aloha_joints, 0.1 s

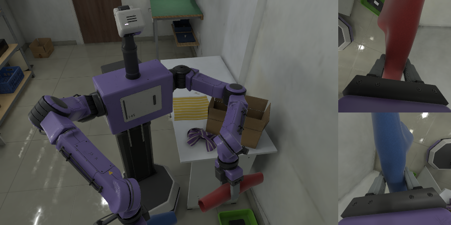R joints 138 23 29 79 119 71 90, 625 -240 358, 21 2 -98, -97 -8 -21, 50. L joints 94 28 97 79 45 106 106, 631 111 338, 31 -1 -95, 95 -3 31, 50. Torso joints 798. Base. Camera 879 -273 1102, -64 35 -68, 49 87 -1
[1.636, 0.485, 1.688, 1.383, 0.782, 1.843, 1.844, 0.53, 2.401, 0.409, 0.499, 1.381, 2.071, 1.231, 1.568, 0.53, 0.798, 0.000, 0.000, 0.000]

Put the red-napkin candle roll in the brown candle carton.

[1.638, 0.487, 1.689, 1.387, 0.782, 1.845, 1.845, 0.42, 2.405, 0.411, 0.499, 1.386, 2.071, 1.231, 1.569, 0.42, 0.798, 0.000, 0.000, 0.022]
